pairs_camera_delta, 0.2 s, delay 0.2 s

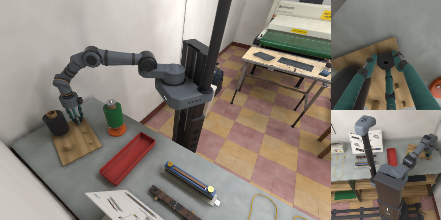R -588 65 1129, -4 75 66, 48 -56 67, 48. Base. Camera 847, 3 -75 -66

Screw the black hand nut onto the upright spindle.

position x=+16 y=-53 z=-51 rotation rx=+0.0 ry=-0.4 rz=-0.3 grip=-9 | base forward=+0 left=+0 turn_left=+0.0
